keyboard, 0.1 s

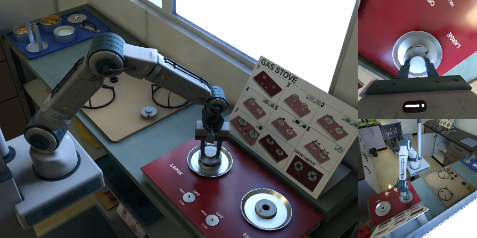R 107 995 964, 0 100 0, -100 0 6, 41. Base. Camera 1114, 0 66 75, 100 0 0

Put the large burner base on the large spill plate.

> f3 x11
